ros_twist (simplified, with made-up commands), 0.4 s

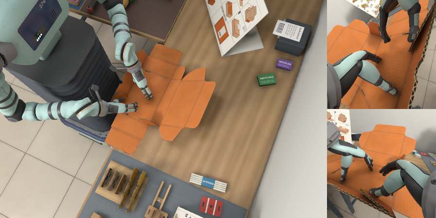R 376 -51 39, 6 65 -76, 100 1 9, 52, tips 14 8 104, 18 72 106, 3 73 105. L 397 35 14, 1 0 -100, -87 50 -1, 81, tips 13 11 103, 18 -88 105, 4 -90 105. Base. Camera 808 -355 1212, -23 27 -94, 90 43 -9

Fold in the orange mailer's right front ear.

right_twist: {linear: {x: 0.052, y: -0.115, z: 0.070}, angular: {x: -0.02, y: -0.47, z: -0.01}}
right_gripper: {position: 0.063}
right_thumb: {thumb_x: -0.002, thumb_y: -0.011, thumb_z: 0.001}
right_index: {index_x: 0.000, index_y: 0.005, index_z: 0.000}
right_middle: {middle_x: 0.000, middle_y: 0.006, middle_z: -0.001}
left_twist: {linear: {x: 0.000, y: 0.000, z: 0.000}, angular: {x: 0.00, y: 0.00, z: 0.00}}
left_gripper: {position: 0.081}
left_thumb: {thumb_x: 0.000, thumb_y: 0.000, thumb_z: 0.000}
left_index: {index_x: 0.000, index_y: 0.000, index_z: 0.000}
left_middle: {middle_x: 0.000, middle_y: 0.000, middle_z: 0.000}
cmd_vel: {linear: {x: 0.000, y: 0.000}, angular: {z: 0.000}}
